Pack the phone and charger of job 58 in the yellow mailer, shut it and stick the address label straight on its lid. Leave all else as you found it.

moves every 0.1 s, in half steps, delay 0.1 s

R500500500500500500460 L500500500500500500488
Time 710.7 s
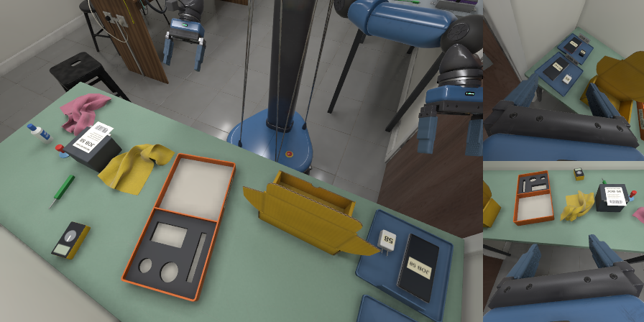C558 R446612411474564428404492527094e500567522 L602603314491560421401490504094e575579433

R500502496502498499460 L490500502500502500500
R499506487506494498460 L471504503502506499500
R500510477509488496500 L448506505503512497500
R502514467510480494460 L429510510505518496500
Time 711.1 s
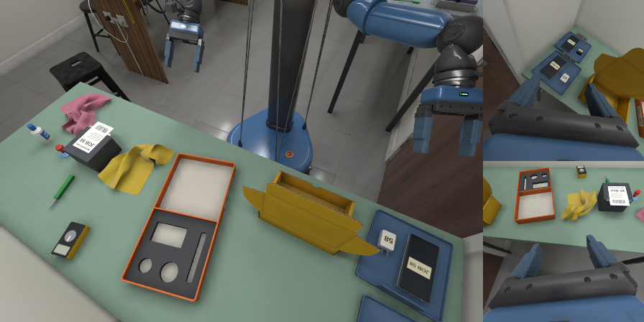C558 R446613408479568429403492522071e498570518 L596604314488561422401491508082e575579434

R505512457512472491460 L410514517507522495500
R506504448513462491473 L395514523509526495500
R507492446510456492500 L390514532510528492500
R508482450506452493500 L391516540510530492500
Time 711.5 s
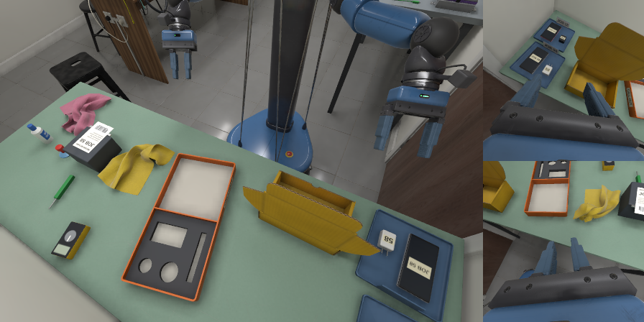C558 R447614397502574433400497495030e491576503 L575607319477567429404495526082e574579439

R509472458503450492500 L394514547508530493500
R508464465500450494500 L394514554508532493500
R504460473497454497500 L406512556508530493500
R501462480496460500500 L422510554506526493500
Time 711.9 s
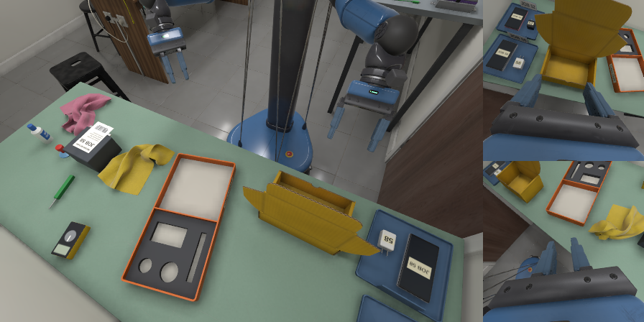C558 R449607389528574439409501459030e481579487 L552610330467573440412498547082e575578445

R501470487496470500500 L440506545504520494500
R500476494497478499500 L457506534503516497500
R501484497497486499500 L474502521502510499500
L490502508502504499500
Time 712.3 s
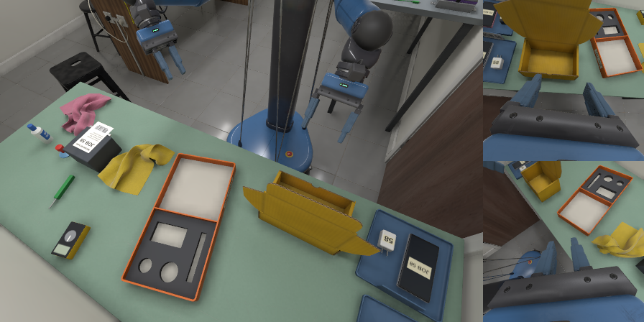C558 R449602387539572443418500443030e475579480 L542612338462575446418500557082e576578448

hold
hold
hold
B501503500
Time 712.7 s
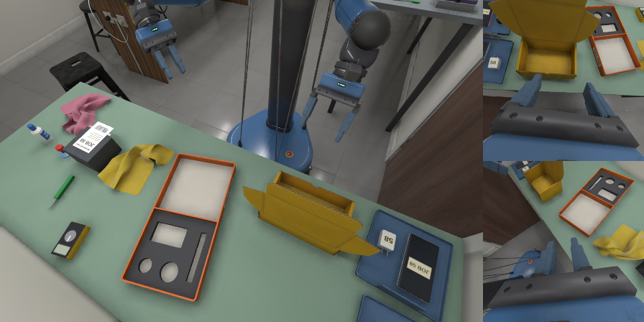C558 R449602387540572443418500443030e475579480 L542612338462576446418500557082e576578448

B504511500
B509523500
L505502496 B513534500
B516543501
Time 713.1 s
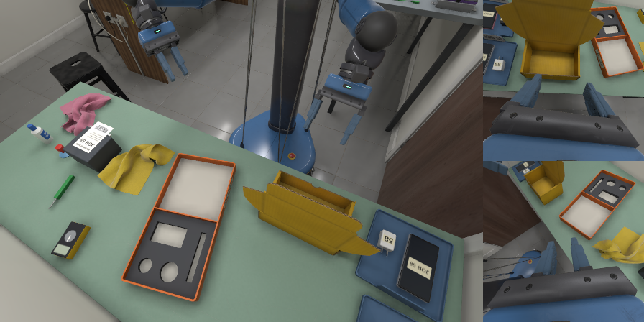C558 R454602382540571442418500443030e482579474 L547611332463575446418501557082e583578441

B519550501
B521556501
B522559500
B522560501
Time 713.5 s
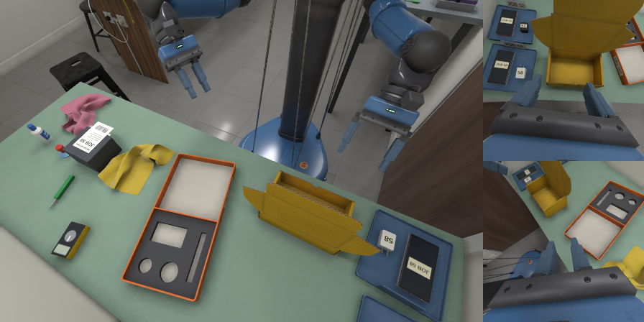C558 R471602364540572443418500443030e494579460 L563612315463576446418500557082e595578427

B522558501
B521555501
B519550500
B516543500
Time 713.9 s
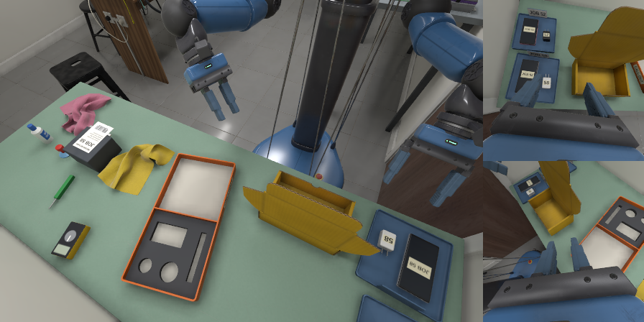C558 R491602341540572443418500443030e517579435 L584612292463576446418500557082e618578403

B512534500
B509524501
B505513500
hold
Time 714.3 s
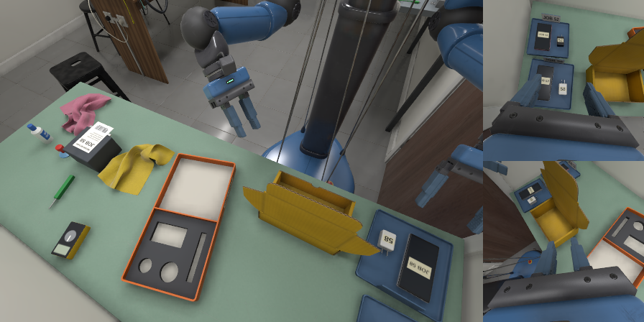C558 R500602332540572443418500443030e525579426 L593612283462576446418499557082e626578394

hold
hold
hold
hold
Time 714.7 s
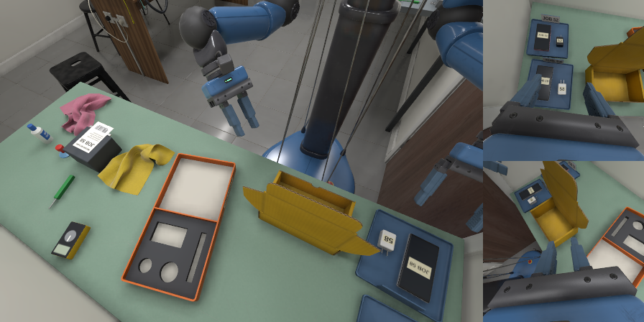C558 R498602334540572443418500443030e525579426 L591611285463576446418500557082e626578394

hold
R501504497 L502504499 B500500500
R498514501e500516500 L498514501e500516500
R497530503e500534500 L497530503e500534500
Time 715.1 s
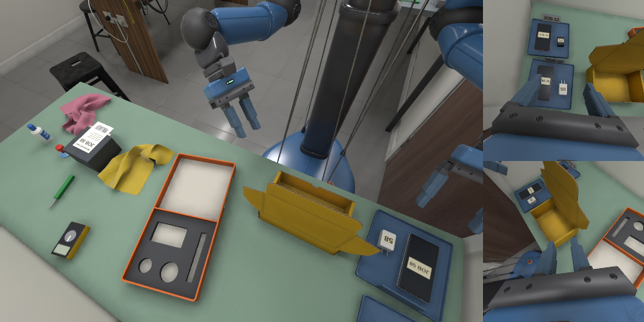C558 R499603333540572443418500443030e525580426 L592613284463576446418500557082e626579394

R499544503e501542502 L499542503e500542500
R500552500e503542501 L500550500e501540502
R502546499e501540502 L501548497e500540500
R502540499e500540500 L501540497e500540500
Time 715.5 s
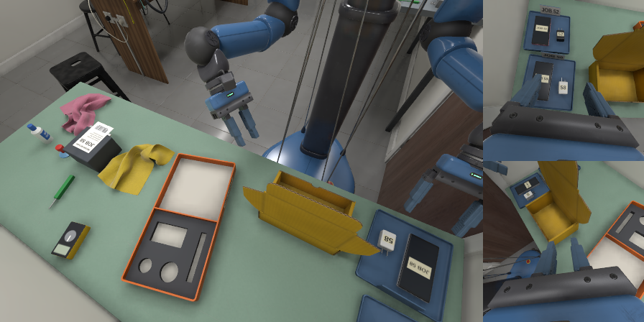C558 R499613333540572443418500443030e525587427 L592623284463576446418500557082e626586394

R502536499e500540500 L502536499e500540500
R500530500e499540498 L501528502e500540500
R498514501e497526497 L499514503e499526498
hold
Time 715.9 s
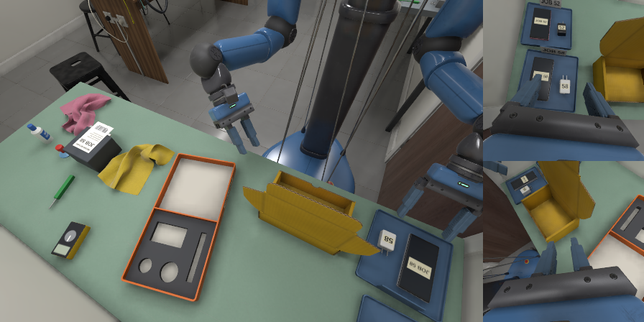C558 R499620333540572443418500443030e525597426 L592630284463576446418500557082e626596394

hold
hold
hold
L514516486502498499500
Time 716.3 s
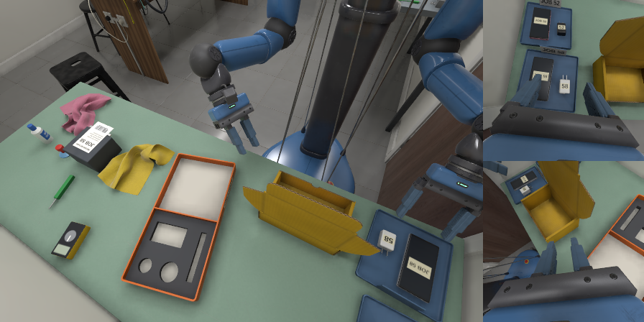C558 R499620333540572443418500443030e525597426 L592630284463576446418500557082e626596394

L527532470
R500500500 L537546458503496497500
L544556453505496496500
L540550459505496496500
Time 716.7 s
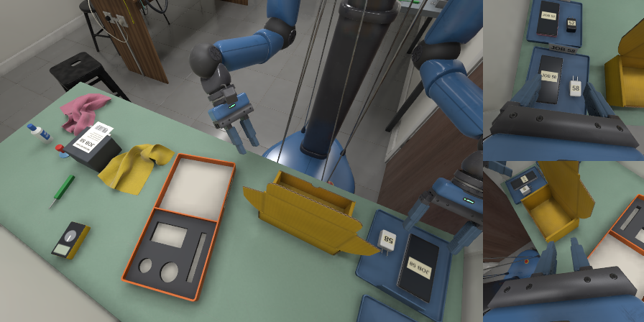C558 R499620333540572443418500443030e525597426 L599639276465578448417500555082e624597387

L529534470
L516516485
L506504498
hold
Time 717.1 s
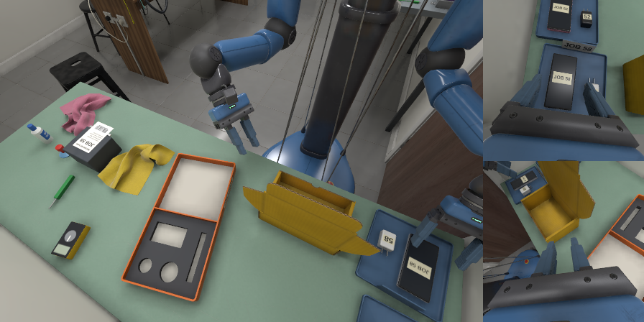C558 R499620333540572443418500443030e525597426 L604644272466579448416500554082e624597383

L500500500
L499502498
L493514488502500499500
L486528480504500499500
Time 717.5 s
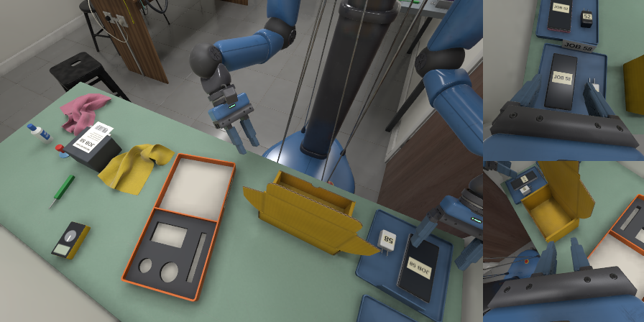C558 R499620333540572443418500443030e525597426 L603646271467579448416500554082e624597381

L484536474503500497500
L484538476503500497500
L489534483
L495530491502500499500
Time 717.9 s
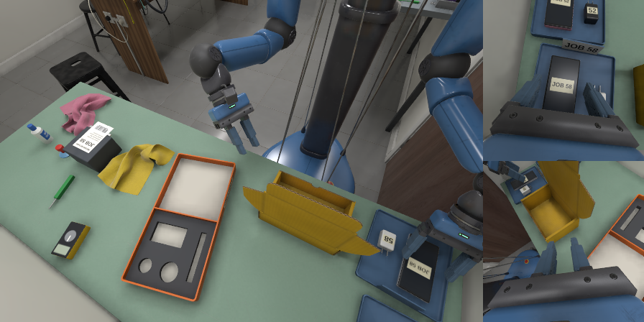C558 R499620333540572443418500443030e525597426 L600654266468581450416500554082e624597374

L499526496
L499522498
L500514500
hold
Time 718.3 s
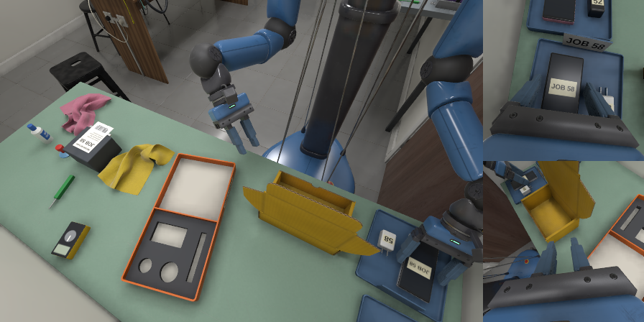C558 R499620333540572443418500443030e525597426 L599658265468581451416500554082e624596373

hold
L500502500500500500460
L500502500500500500460
L500502500500500500460
L500502500500500500460
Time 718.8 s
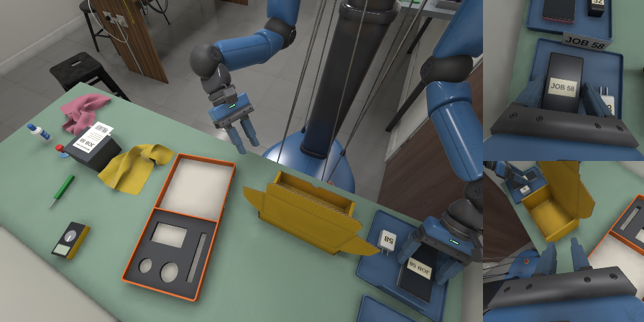C558 R499620333540572443418500443030e525597426 L599658265468581451416500554069e624596373

L500502500500500500490
L500502500500500500490
L500488500500500500490
L499464503
L493442509498504501500
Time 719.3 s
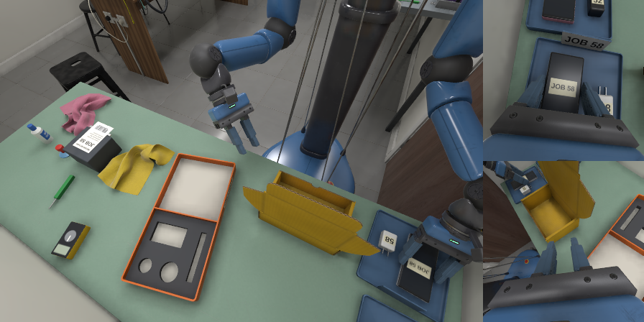C558 R499620333540572443418500443030e525597426 L599657266468581451416500554069e624596374

L483432522498512501500
L465436537497526503500
L442446556498542505500
L426456569496552506500
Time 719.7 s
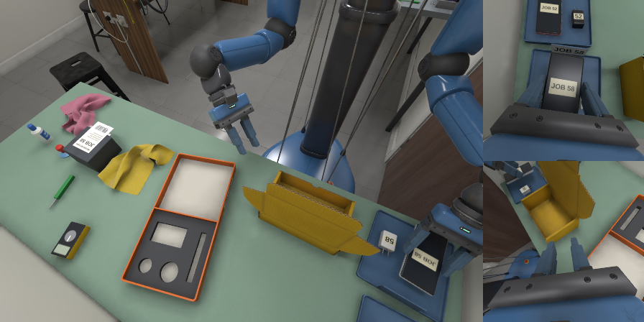C558 R499620333540572443418500443030e525597426 L594643272460580455424500566069e624597379

L418462572496556506500
L414470567496560506500
L413482559498562505500
L412490551500562504500
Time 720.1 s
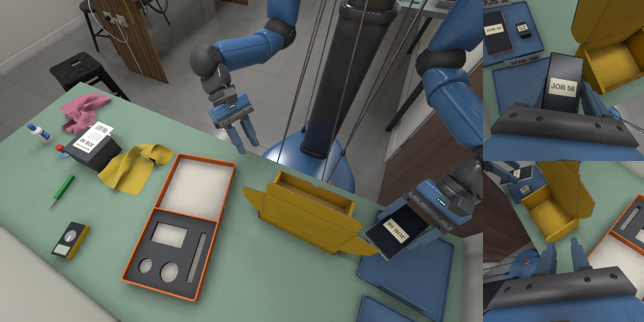C558 R499620333540572443418500443030e525597426 L576636287442577474459500591069e624597380

L413498546501562502500
L412502545501562502500
L410504543500562500500
L409510542499560498500
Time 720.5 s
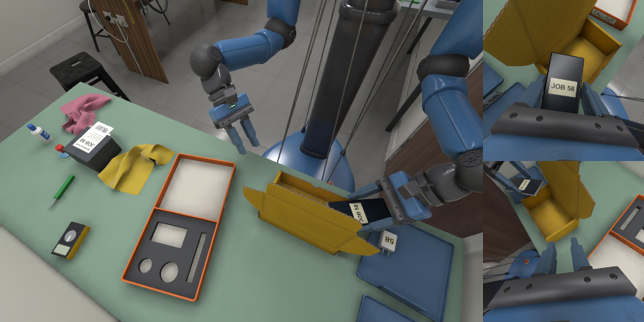C558 R499620333540572443418500443030e525597426 L557636297435576503504500600069e620596369

L406516540498556494500
L414518533497548493500
L435514525498536494500
L459508516499522496500
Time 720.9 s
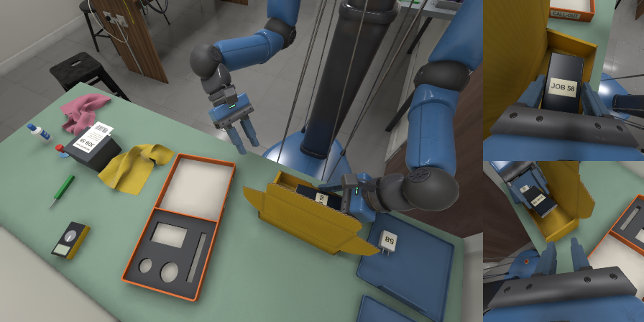C558 R499620333540572443418500443030e525597426 L538639305445579526542500591069e610592358

L483502506
hold
hold
hold
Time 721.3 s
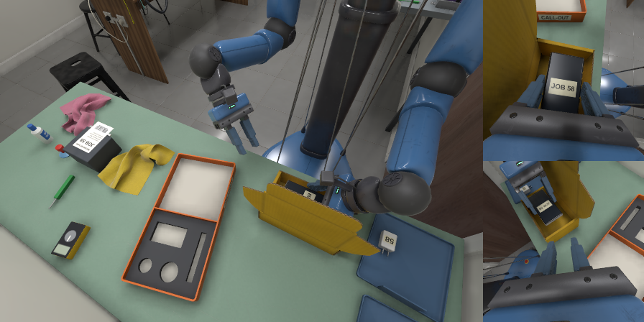C558 R499620333540572443418500443030e525597426 L534640306447580529548500588069e608592356

L499518498
L497538497499502498500
L497550497
L497552499497500499500
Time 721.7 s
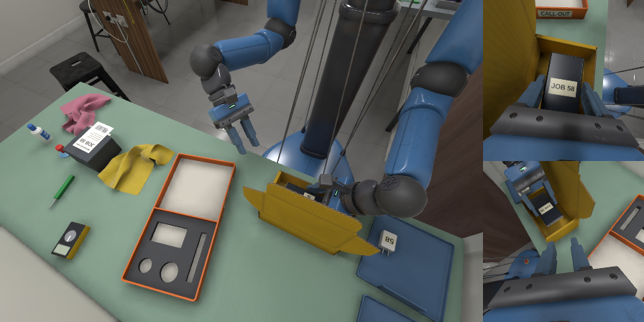C558 R499620333540572443418500443030e525597426 L533646305448580529549500587069e607591355

L500550500
L500542500
L500530500
L500520500
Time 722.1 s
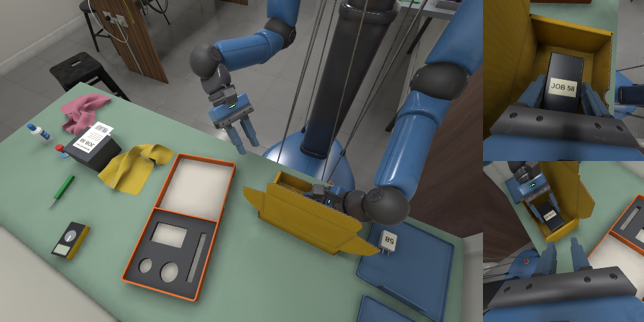C558 R499620333540572443418500443030e525597426 L533657305448581529549500587069e606591354

L502510499
hold
hold
hold
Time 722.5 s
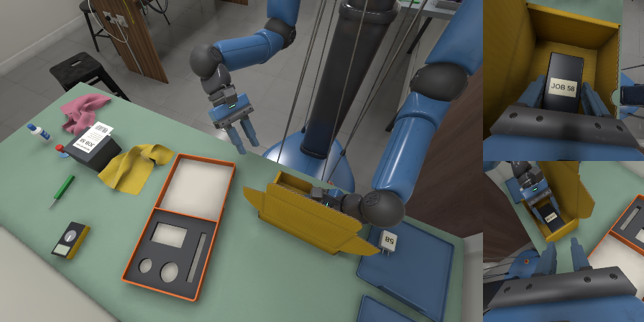C558 R499620333540572443418500443030e525597426 L533658305448581529548500587069e606590353

L501500502500500500510
hold
hold
hold
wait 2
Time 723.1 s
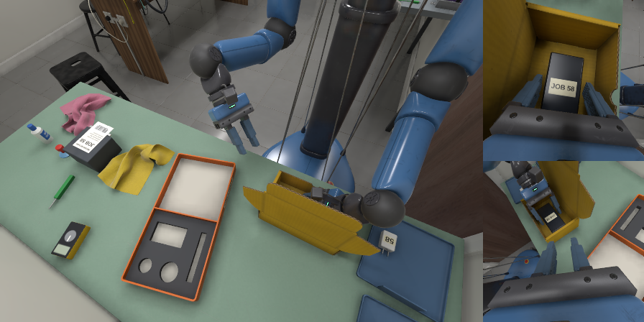C558 R499620333540572443418500443030e525597426 L533658305448581529548500587079e606590353

L502486499
L505462496
L508438493
L512422491
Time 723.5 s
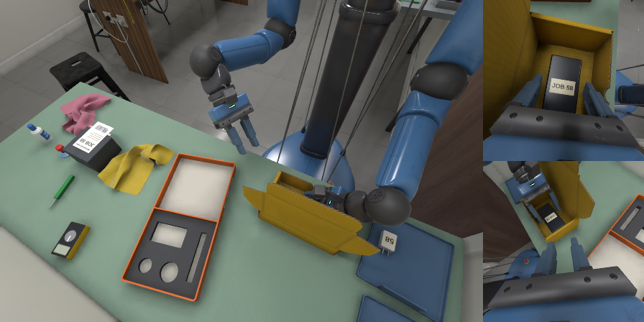C558 R499620333540572443418500443030e525597426 L534651305448581528548500588079e607591355

L524424491500490500500
L543438490501470502500
L561460492501454502500
L572482492501442504500
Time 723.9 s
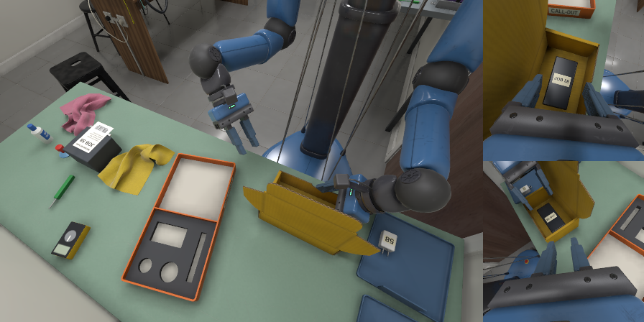C558 R499620333540572443418500443030e525597426 L543637302443581517530501595079e614594363

L576494492501438504500
L578498491500438504500
L577500489500436504500
L579502487500436504500
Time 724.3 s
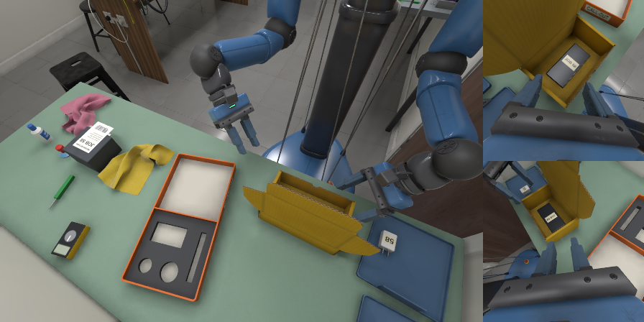C558 R499620333540572443418500443030e525597426 L558636301439579493489501599079e622597377

L576506481499438503500
L575512471499438503500
L576520462499438503500
L573526457497438503500
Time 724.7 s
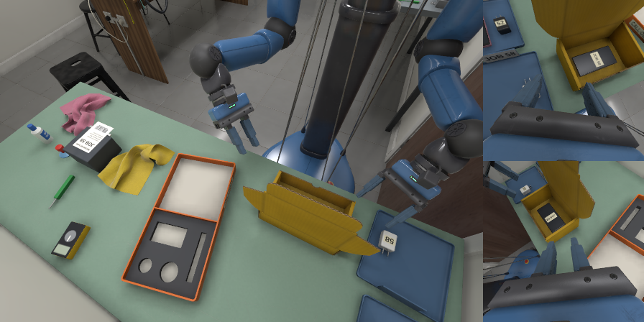C558 R499620333540572443418500443030e525597426 L577639295449577461439500580079e628596395

L563526458496446501500
L549522466498458501500
L531514480500472500500
L514506492
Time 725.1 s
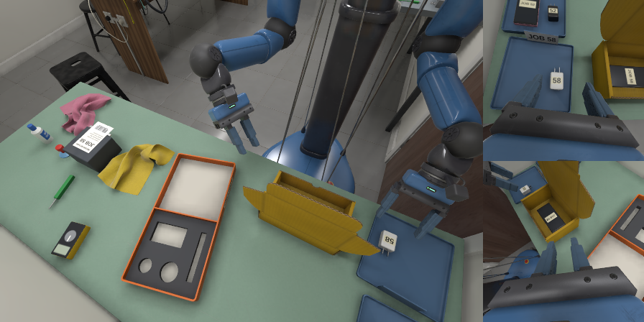C558 R499620333540572443418500443030e525597426 L588643288463576446417499556079e628595397

hold
hold
hold
L491518482502500499473
L485536467503500497500
